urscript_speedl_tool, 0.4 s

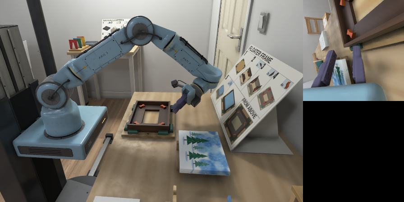R 85 382 694, -73 53 -44, 14 74 66, 34. Camera 1249, -1 44 90, 100 3 0

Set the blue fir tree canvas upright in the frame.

speedl(in_tool([-0.207, -0.041, -0.018, 0.93, -0.86, 0.36]), a=5)
rq_move(136)
